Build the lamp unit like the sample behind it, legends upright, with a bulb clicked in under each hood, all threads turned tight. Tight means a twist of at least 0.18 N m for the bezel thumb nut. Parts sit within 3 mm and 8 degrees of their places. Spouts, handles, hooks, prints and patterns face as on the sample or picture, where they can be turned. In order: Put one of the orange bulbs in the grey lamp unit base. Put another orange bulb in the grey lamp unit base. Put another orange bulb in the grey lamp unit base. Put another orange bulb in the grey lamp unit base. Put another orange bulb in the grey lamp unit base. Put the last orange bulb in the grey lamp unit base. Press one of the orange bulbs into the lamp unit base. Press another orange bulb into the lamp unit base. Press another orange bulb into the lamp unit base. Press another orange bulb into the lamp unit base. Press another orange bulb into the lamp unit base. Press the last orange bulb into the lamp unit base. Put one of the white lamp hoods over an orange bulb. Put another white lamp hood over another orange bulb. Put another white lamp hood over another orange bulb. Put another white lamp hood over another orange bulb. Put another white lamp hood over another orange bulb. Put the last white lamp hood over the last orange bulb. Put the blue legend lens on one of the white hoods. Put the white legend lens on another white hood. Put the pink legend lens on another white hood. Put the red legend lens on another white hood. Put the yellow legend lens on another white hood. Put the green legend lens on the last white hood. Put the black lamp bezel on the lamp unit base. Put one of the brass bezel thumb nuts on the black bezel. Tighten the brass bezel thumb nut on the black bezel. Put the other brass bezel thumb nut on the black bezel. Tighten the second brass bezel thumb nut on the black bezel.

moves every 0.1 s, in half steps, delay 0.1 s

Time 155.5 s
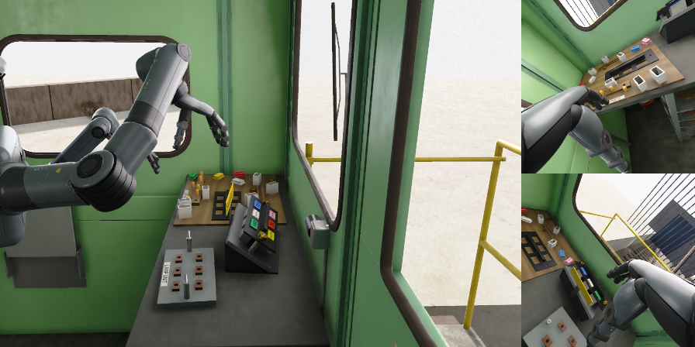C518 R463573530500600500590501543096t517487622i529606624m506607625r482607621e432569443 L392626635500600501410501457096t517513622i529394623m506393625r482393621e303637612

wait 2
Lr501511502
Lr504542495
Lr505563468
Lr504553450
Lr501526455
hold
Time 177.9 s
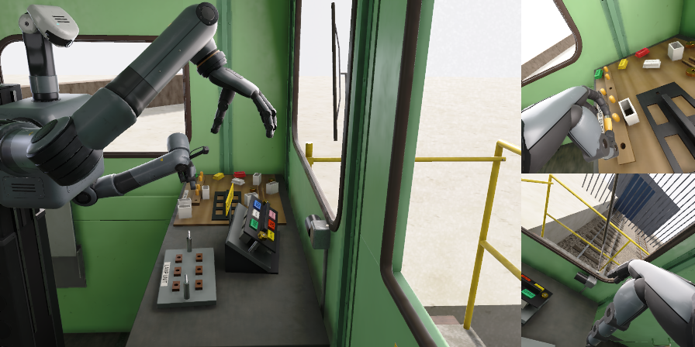C518 R493554487499600500600501496096t517487622i529606623m506607625r482607621e424549425 L440644642522598502524496403014t517475608i526434609m506456569r487459561e355634604

L549488401498540500500e524508488
L547490401498540500500t501499499e527508481
L547490399498538500500m500500499e529510479
L544490398498538500500e532508487
L542490396500540498500e536506494
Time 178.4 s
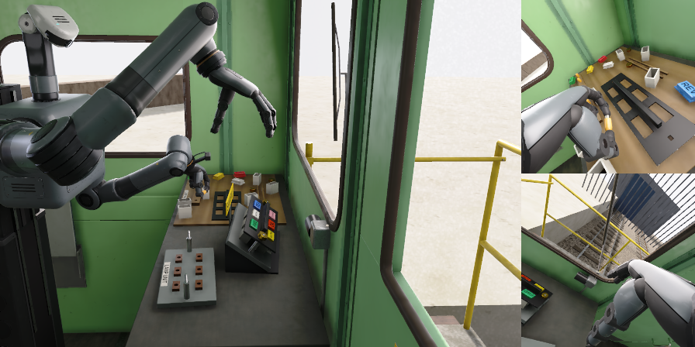C518 R493554487499600500600501496096t517487622i529606623m506607625r482607621e424549425 L454641612519598493487496401014t518475608i526433609m506456569r487459561e364636600

L540490398500540498500e538506496
L538492397498540500500e541506491
L536496395498538500500e541502489
L532510398498538500500e531502489
L527528404498538500500e517502493
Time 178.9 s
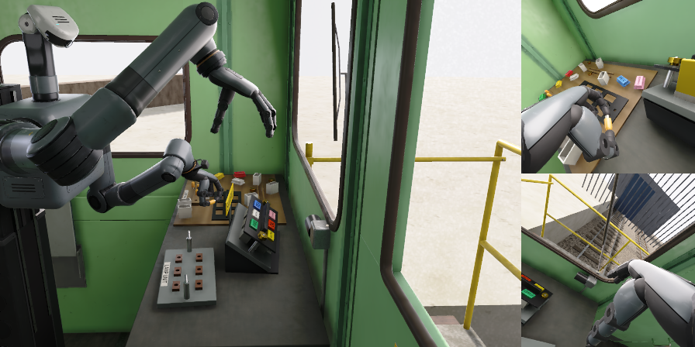C518 R493554487499600500600501496096t517487622i529606623m506607625r482607621e424549425 L464639584516598487453496412014t518475608i526433609m506456568r487459561e374637598

L521556428498532500500e495500505
L513574453498524500500e478496514
L505572479498514498500e472496515
L501554494
L500534500
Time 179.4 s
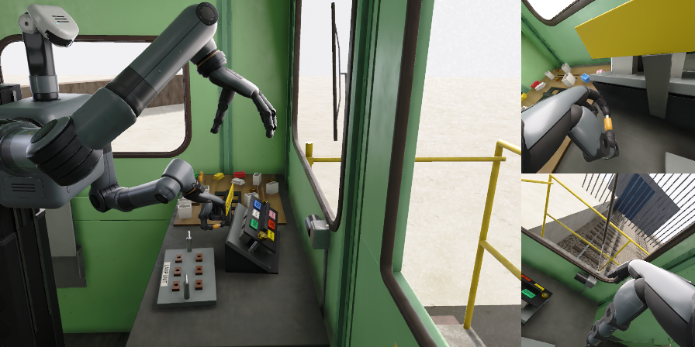C518 R493554487499600500600501496096t517487622i529606623m506607625r482607621e424549424 L468653569512598484434496425014t518475608i526433609m506456568r487459561e372637599

L500516500500500500500
L500508502
L500506502
hold
hold
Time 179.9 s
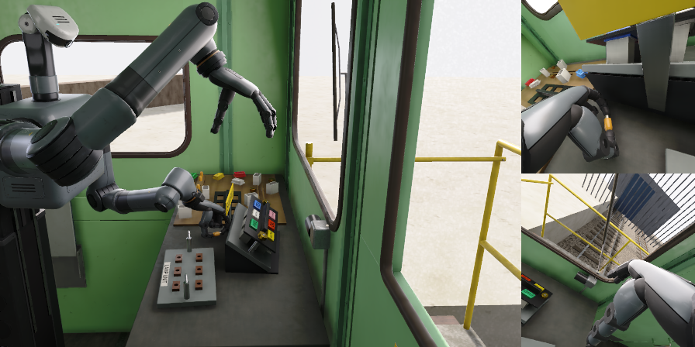C518 R493554487499600500600501496096t517487622i529606623m506607625r482607621e424549425 L468658569512598484434496425014t518475608i526433609m506456568r487459561e370637600

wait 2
L498502500
L498504500
L500504500
L500504500
L500504500
